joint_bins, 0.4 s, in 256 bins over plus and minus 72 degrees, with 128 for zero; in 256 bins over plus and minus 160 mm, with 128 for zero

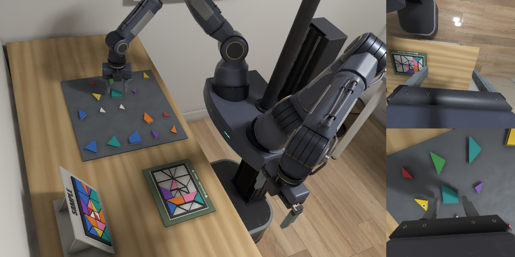R joints 24 42 14 93 -40 48 -63, 492 -318 38, 0 0 -100, -97 23 0, 55. L joints 10 1 -22 95 -17 74 -28, 330 461 273, 0 0 -100, 0 100 0, 110. Torso joints 535. Base. Camera 824 749 1000, -40 -57 -71, -89 42 16

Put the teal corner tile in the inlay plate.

128 129 127 128 128 127 130 128 128 128 128 128 128 128 128 255 128 128 128 128
